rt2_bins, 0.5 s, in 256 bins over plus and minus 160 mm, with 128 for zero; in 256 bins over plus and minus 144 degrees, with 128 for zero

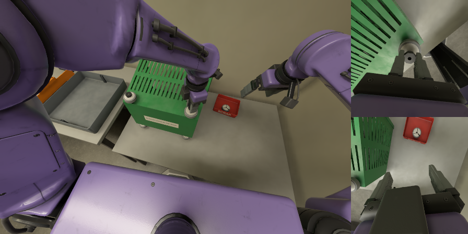R 479 -253 396, 31 6 -95, 19 -98 0, 90. L 408 -10 344, 0 0 -100, -89 -45 0, 26. Base. Head 9 60. Camera 117 11 745, 50 8 -86, 16 -99 0

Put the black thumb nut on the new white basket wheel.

0 128 128 128 128 128 128 11 129 127 125 128 128 128 255 128 128 128 128 128
